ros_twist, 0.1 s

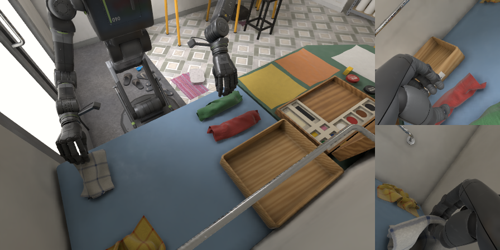R 574 -379 96, 76 -8 -65, 65 -7 76, 0, tips 15 39 123, 21 54 125, 4 54 125, -13 49 122, -27 51 109. L 603 166 152, 26 -9 -96, -91 33 -27, 24, tips 15 -27 124, 21 -67 125, 4 -66 125, -12 -67 122, -27 -69 109. Base. Camera 985 -205 663, -50 28 -82, 52 85 -2

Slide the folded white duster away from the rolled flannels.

right_twist: {linear: {x: -0.022, y: 0.004, z: -0.009}, angular: {x: 0.00, y: 0.00, z: 0.00}}
right_gripper: {position: 0.000}
right_thumb: {thumb_x: 0.000, thumb_y: 0.000, thumb_z: 0.000}
right_index: {index_x: 0.000, index_y: 0.000, index_z: 0.000}
right_middle: {middle_x: 0.000, middle_y: 0.000, middle_z: 0.000}
right_ring: {ring_x: 0.000, ring_y: 0.000, ring_z: 0.000}
right_little: {little_x: 0.000, little_y: 0.000, little_z: 0.000}
left_twist: {linear: {x: 0.000, y: 0.000, z: 0.000}, angular: {x: 0.00, y: 0.00, z: 0.00}}
left_gripper: {position: 0.024}
left_thumb: {thumb_x: 0.000, thumb_y: 0.000, thumb_z: 0.000}
left_index: {index_x: 0.000, index_y: 0.000, index_z: 0.000}
left_middle: {middle_x: 0.000, middle_y: 0.000, middle_z: 0.000}
left_ring: {ring_x: 0.000, ring_y: 0.000, ring_z: 0.000}
left_little: {little_x: 0.000, little_y: 0.000, little_z: 0.000}
cmd_vel: {linear: {x: 0.000, y: 0.000}, angular: {z: 0.00}}
